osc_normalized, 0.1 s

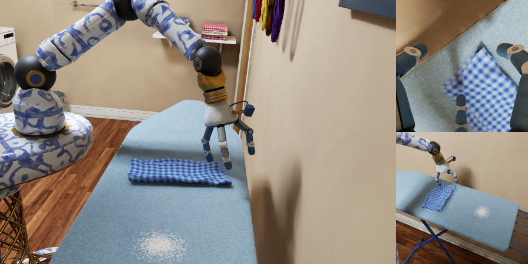R 359 -513 937, 7 -37 -92, -93 31 -20, 113, tips 0 -62 147, 54 31 147, -61 33 146. Camera -280 -1064 1358, 63 67 -39, 75 -66 7

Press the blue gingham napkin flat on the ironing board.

[-0.002, 0.015, 0.090, 0.018, 0.036, -0.009, -0.55, 0.000, 0.000, 0.000, 0.000, 0.000, 0.000, 0.000, 0.000, 0.000]
